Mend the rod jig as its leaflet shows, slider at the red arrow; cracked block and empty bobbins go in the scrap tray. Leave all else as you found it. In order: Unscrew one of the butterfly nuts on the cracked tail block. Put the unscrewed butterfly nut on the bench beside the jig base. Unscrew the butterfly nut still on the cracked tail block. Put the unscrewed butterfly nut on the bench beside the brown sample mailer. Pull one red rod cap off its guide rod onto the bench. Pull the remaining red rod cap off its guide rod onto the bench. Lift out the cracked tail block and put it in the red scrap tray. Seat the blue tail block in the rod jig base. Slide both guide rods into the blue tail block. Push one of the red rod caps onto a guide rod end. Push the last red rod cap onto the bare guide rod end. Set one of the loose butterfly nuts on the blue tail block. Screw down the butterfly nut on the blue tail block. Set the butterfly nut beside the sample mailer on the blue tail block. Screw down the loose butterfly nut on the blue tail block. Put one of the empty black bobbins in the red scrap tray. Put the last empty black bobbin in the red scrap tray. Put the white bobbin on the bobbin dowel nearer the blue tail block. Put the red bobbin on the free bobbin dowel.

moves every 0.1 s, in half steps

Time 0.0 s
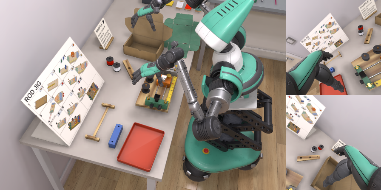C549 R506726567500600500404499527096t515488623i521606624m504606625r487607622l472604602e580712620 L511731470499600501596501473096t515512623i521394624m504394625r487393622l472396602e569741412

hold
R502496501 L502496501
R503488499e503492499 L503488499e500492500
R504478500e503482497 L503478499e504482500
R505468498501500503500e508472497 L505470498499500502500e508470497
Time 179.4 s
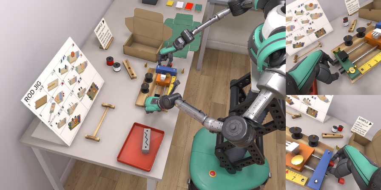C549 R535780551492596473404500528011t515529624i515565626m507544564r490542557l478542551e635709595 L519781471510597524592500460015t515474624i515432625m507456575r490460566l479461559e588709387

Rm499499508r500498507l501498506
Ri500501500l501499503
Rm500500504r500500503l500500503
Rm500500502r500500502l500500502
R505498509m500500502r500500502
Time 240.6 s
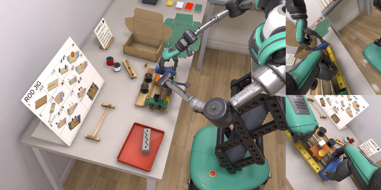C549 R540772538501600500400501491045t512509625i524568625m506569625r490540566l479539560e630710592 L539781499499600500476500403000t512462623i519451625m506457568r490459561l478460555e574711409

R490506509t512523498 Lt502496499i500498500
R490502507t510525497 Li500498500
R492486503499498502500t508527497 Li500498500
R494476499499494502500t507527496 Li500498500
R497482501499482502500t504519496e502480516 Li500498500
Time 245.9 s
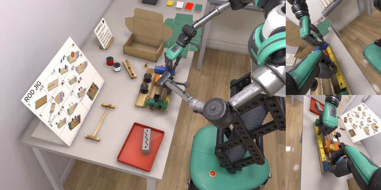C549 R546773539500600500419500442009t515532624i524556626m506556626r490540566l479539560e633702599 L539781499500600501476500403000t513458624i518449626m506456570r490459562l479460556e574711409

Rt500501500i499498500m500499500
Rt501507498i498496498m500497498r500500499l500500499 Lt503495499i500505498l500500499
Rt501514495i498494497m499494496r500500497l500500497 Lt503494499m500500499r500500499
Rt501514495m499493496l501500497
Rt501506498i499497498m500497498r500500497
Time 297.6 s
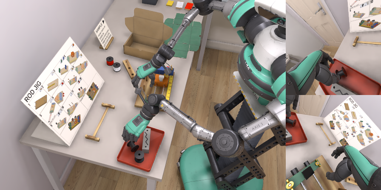C549 R505762494499600500402499480057t515511624i524583626m506583625r490540566l479539560e580686563 L491767421494600501579505561029t515483625i515423625m507456574r490459566l478461560e577712376

R450498585500508500500e509480510
R450498585500508500500e505478509
R450500585500510500500 L500500500
R450502585500510500500
R450500585500508500500
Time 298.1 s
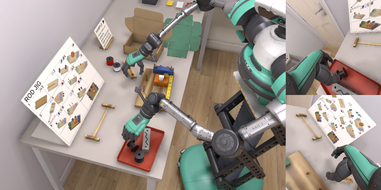C549 R492762515499600500401499487057t515511624i524583626m506583625r490540566l479539560e581682564 L491765421494600501579504561029t515483625i515423625m507456574r490459566l478461560e577711376

R451504586500508500500
R452512584500508500500
R451520581500508500500
R451526581502510501500
R452528579502510501500
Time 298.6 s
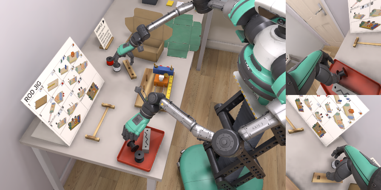C549 R477766540500600500400500496057t515511624i524583626m506583625r490540566l479539560e577685561 L491765421494600501579504561029t515483625i515423625m507456574r490459566l478461560e577711376

R456530577500508500500
R463526565500506500500
R475518548502506501500
R486510527
R495504511
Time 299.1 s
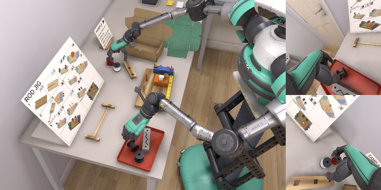C549 R469772555500600500400500501057t515511624i524583626m506583625r490540566l479539560e570690554 L491765421494600501579504561029t515483625i515423625m507456574r490459566l478461560e577711376

hold
hold
hold
R490510493
R481524488
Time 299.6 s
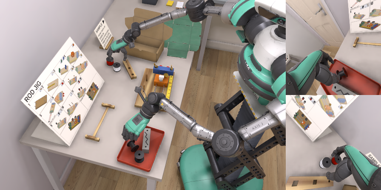C549 R468773555500600500400500502057t515511624i524583626m506583625r490540566l479539560e569691553 L491765421494600501579504561029t515483625i515423625m507456574r490459566l478461560e577711376

R485538489
R492542494
R497536497
R500526500
R502512501500500500500
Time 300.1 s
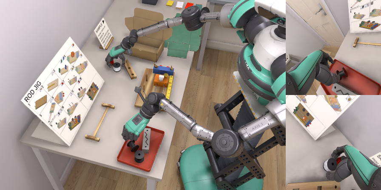C549 R465782554500600500400500501057t515511624i524583626m506583625r490540566l479539560e565698544 L491765421494600501579504561029t515483625i515423625m507456574r490459566l478461560e577711376

hold
hold
hold
Rt500505500i500495500m500495500
hold
Rt500505500i500495500m500495500
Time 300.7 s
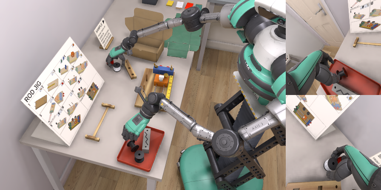C549 R466783553500600500400500501048t515515624i524578626m506578625r490540566l479539560e565698544 L491765421494600501579504561029t515483625i515423625m507456574r490459566l478461560e577711376

Rt500504500i500495500m500495500
Rt500504500i500495500m500495500
Rt500504500i500494500m500495500
Rt500504500i500494500m500495500
Rt500499500i500499500m500499500
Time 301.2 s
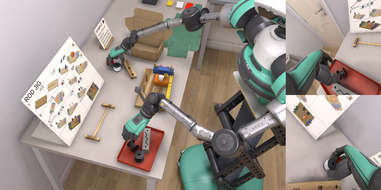C549 R466783553500600500400500501039t515518625i524572626m506573626r490540566l479539560e565698544 L491765421494600501579504561029t515483625i515423625m507456574r490459566l478461560e577711376

R500500500t501508499i499497499m500497499r500500499l500500499
Rt501516497i499494498m500494498r500500497l500500497
Rt502522495i499491498m500491497l501500497
Rr500500497
R500496500i499489498m499490497r500500497l501501497
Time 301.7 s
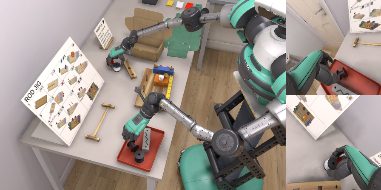C549 R466783553500600500400500501037t515520624i524572625m507572625r490540562l479539557e564698543 L491765421494600501579504561029t515483625i515423625m507456574r490459566l478461560e577711376

R500492500
R500486500r500500497l500500498
R500478500r500501497l500500498
R500472500e503478519
R500470500
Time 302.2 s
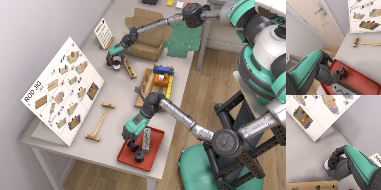C549 R465778554500600500400500501037t515520624i524572625m506572625r490541558l479540553e565695547 L491765421494600501579504561029t515483625i515423625m507456574r490459566l478461560e577711376

R500474500t501520496r500501498l500501498
R502482501
R502488501
R500494500t501520495r499501499l500501499
hold
hold
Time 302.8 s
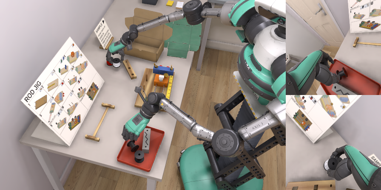C549 R466775554500600500400500501037t515520624i524571625m506572625r490542556l478541551e566692549 L491765421494600501579504561029t515483625i515423625m507456574r490459566l478461560e577711376

hold
R513492490500494500500
R530484482500486500500
R549474473500476500500
R562468464499468497500
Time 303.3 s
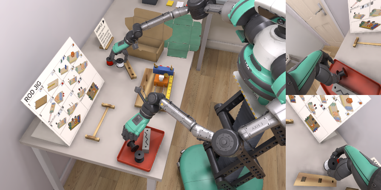C549 R473771549500600500401500488037t515520624i524571625m506572625r490542556l478541551e572689556 L491765421494600501579504561029t515483625i515423625m507456574r490459566l478461560e577711376

R569464456499464497500
R570462454498462499500
R570462454498462499500
R570462454499464497500
R570464454497464497500
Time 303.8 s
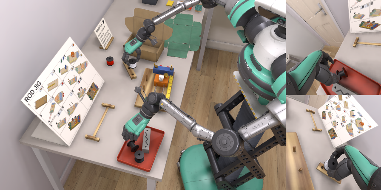C549 R492761537501600501410501456037t515520624i524571625m506572625r490542556l478541551e586680567 L491765421494600501579504561029t515483625i515423625m507456574r490459566l478461560e577711376

R570464454497462497500
R567464457499464497500
R563466460499466497500
R549474467499474497500
R534482478498482499500
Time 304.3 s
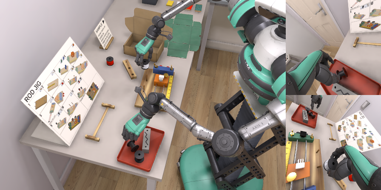C549 R508753527502600501426502432037t515520624i524571625m506572625r490542556l478541551e595673572 L491765421494600501579504561029t515483625i515423625m507456574r490459566l478461560e577711376

R516490489498490499500
hold
hold
hold
R501516498
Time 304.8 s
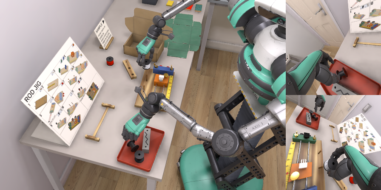C549 R509753526502600500428501430037t515520624i524571625m506572625r490542556l478541551e596672572 L491765421494600501579504561029t515483625i515423625m507456574r490459566l478461560e577711376

R503536497
R503552497
R502556496
R502544496
R501528498
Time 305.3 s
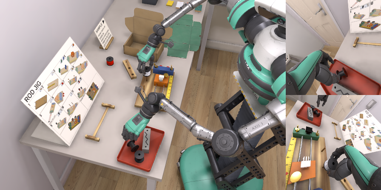C549 R509765525502600500428502430037t515520624i524571625m506572625r490542556l478541551e593676571 L491765421494600501579504561029t515483625i515423625m507456574r490459566l478461560e577711376

R500518500500500500500
R501514498
R500508500
hold
hold
hold
